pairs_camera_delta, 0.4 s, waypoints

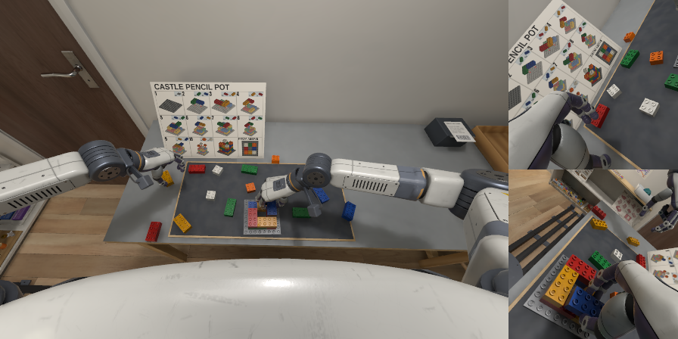R 59 120 662, -1 54 84, -100 0 -1, 26, tips 16 26 124, 24 67 125, 7 67 125, -10 42 56, -22 42 51. L -268 19 644, 0 53 85, -55 70 -45, 54, tips 15 -12 125, 24 -81 126, 7 -82 125, -10 -40 66, -21 -39 59. Base. Head -1 58. Camera 696, 0 -53 -85

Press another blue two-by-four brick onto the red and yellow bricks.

R: position x=+0 y=+8 z=+7 rotation rx=+0.1 ry=+0.0 rz=+0.0 grip=-15 thumb thumb_x=+2 thumb_y=+22 thumb_z=-7 index index_x=-1 index_y=-12 index_z=-4 middle middle_x=-1 middle_y=-10 middle_z=-3 ring ring_x=+0 ring_y=+0 ring_z=+0 little little_x=+1 little_y=-1 little_z=+1 | L: position x=+0 y=+0 z=+0 grip=+1 thumb thumb_x=+0 thumb_y=+0 thumb_z=+0 index index_x=+0 index_y=+0 index_z=+0 middle middle_x=+0 middle_y=+0 middle_z=+1 ring ring_x=+0 ring_y=+0 ring_z=+0 little little_x=+0 little_y=+0 little_z=+0 | base forward=+0 left=+0 turn_left=+0.0
